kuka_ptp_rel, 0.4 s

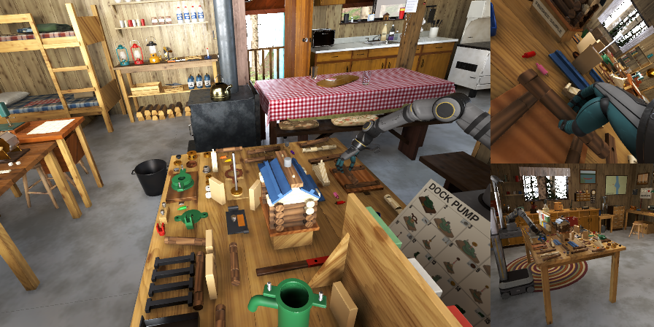R joints 63 58 0 70 48 46 -97, 381 -448 864, -1 0 -100, 100 1 -1, 22, tips 13 21 104, 17 55 105, 3 56 105. Torso joints 578. Base. Camera 938 579 1545, -8 -87 -49, -99 12 -6

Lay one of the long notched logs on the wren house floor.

PTP_REL {A1 0.62, A2 3.43, A3 0.31, A4 -2.11, A5 0.38, A6 -0.44, A7 -0.57}
GRIP(7.7)
